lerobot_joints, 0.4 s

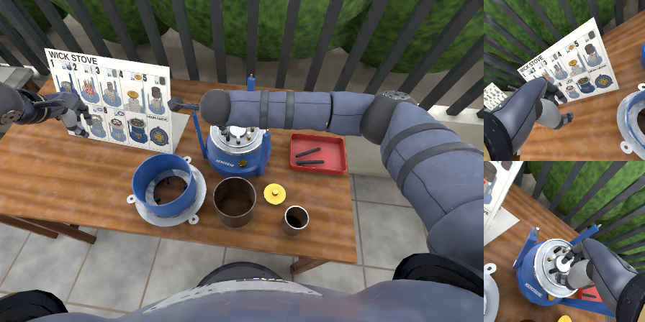R joints 66 14 -89 93 30 -90 95, 548 1 189, 0 -1 -100, 97 -26 0, 12, tips 15 28 125, 15 66 125, 6 43 74, -10 40 66, -22 39 59. L joints 67 75 -81 111 54 -52 47, 530 360 254, -1 0 -100, -100 0 1, 12, tips 15 -28 124, 15 -66 125, 6 -44 74, -10 -40 66, -21 -39 60. Torso joints 783. Base. Head -5 60. Camera 117 -5 737, 50 -4 -87, -9 -100 0
{"right_j1.pos": 66.2, "right_j2.pos": 14.1, "right_j3.pos": -88.9, "right_j4.pos": 92.7, "right_j5.pos": 29.9, "right_j6.pos": -89.7, "right_j7.pos": 95.2, "right_grip.pos": 13, "right_thumb_x.pos": 15.3, "right_thumb_y.pos": 27.6, "right_thumb_z.pos": 124.7, "right_index_x.pos": 15.0, "right_index_y.pos": 66.0, "right_index_z.pos": 125.3, "right_middle_x.pos": 6.2, "right_middle_y.pos": 43.4, "right_middle_z.pos": 74.1, "right_ring_x.pos": -10.2, "right_ring_y.pos": 39.8, "right_ring_z.pos": 66.0, "right_little_x.pos": -21.5, "right_little_y.pos": 38.5, "right_little_z.pos": 59.3, "left_j1.pos": 67.3, "left_j2.pos": 74.8, "left_j3.pos": -80.7, "left_j4.pos": 110.5, "left_j5.pos": 53.7, "left_j6.pos": -52.3, "left_j7.pos": 47.1, "left_grip.pos": 12, "left_thumb_x.pos": 14.5, "left_thumb_y.pos": -27.9, "left_thumb_z.pos": 124.3, "left_index_x.pos": 15.2, "left_index_y.pos": -65.5, "left_index_z.pos": 125.3, "left_middle_x.pos": 5.9, "left_middle_y.pos": -43.5, "left_middle_z.pos": 74.3, "left_ring_x.pos": -9.5, "left_ring_y.pos": -40.1, "left_ring_z.pos": 65.7, "left_little_x.pos": -21.0, "left_little_y.pos": -38.7, "left_little_z.pos": 59.7, "t1.pos": 782.5, "forward.pos": 0.0, "left.pos": 0.0, "turn_left.pos": 0.0, "pan.pos": -5.0, "tilt.pos": 60.0}

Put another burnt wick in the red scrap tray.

{"right_j1.pos": 64.4, "right_j2.pos": 13.5, "right_j3.pos": -89.8, "right_j4.pos": 90.4, "right_j5.pos": 28.1, "right_j6.pos": -87.6, "right_j7.pos": 95.5, "right_grip.pos": 12, "right_thumb_x.pos": 15.3, "right_thumb_y.pos": 27.7, "right_thumb_z.pos": 124.7, "right_index_x.pos": 14.6, "right_index_y.pos": 66.4, "right_index_z.pos": 125.2, "right_middle_x.pos": 6.1, "right_middle_y.pos": 43.6, "right_middle_z.pos": 74.4, "right_ring_x.pos": -10.2, "right_ring_y.pos": 40.5, "right_ring_z.pos": 65.3, "right_little_x.pos": -20.5, "right_little_y.pos": 38.4, "right_little_z.pos": 59.3, "left_j1.pos": 67.4, "left_j2.pos": 74.8, "left_j3.pos": -80.7, "left_j4.pos": 110.5, "left_j5.pos": 53.7, "left_j6.pos": -52.3, "left_j7.pos": 47.1, "left_grip.pos": 12, "left_thumb_x.pos": 14.6, "left_thumb_y.pos": -27.8, "left_thumb_z.pos": 124.4, "left_index_x.pos": 15.0, "left_index_y.pos": -65.2, "left_index_z.pos": 125.2, "left_middle_x.pos": 5.8, "left_middle_y.pos": -43.7, "left_middle_z.pos": 74.5, "left_ring_x.pos": -9.6, "left_ring_y.pos": -40.0, "left_ring_z.pos": 65.6, "left_little_x.pos": -20.8, "left_little_y.pos": -38.7, "left_little_z.pos": 59.8, "t1.pos": 782.5, "forward.pos": 0.0, "left.pos": 0.0, "turn_left.pos": 0.0, "pan.pos": -4.8, "tilt.pos": 59.9}
